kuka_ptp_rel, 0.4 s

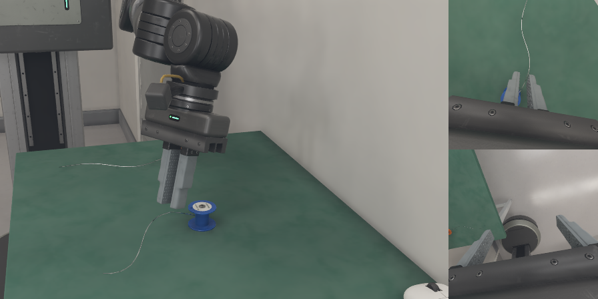R joints 128 9 -125 65 -84 46 137, 605 -188 1033, 0 0 -100, 0 -100 0, 110. L joints 78 -9 14 19 30 -84 98, 785 164 818, 19 -24 -95, -83 -56 -2, 14. Torso joints 586. Camera 1390 23 1138, -87 31 -37, 32 95 3

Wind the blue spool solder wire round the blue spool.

R: PTP_REL {A1 0.02, A2 0.06, A3 0.04, A4 0.08, A5 0.00, A6 -0.04, A7 0.04}
L: PTP_REL {A1 -0.05, A2 -0.10, A3 -0.28, A4 0.59, A5 0.89, A6 -0.56, A7 -0.73}
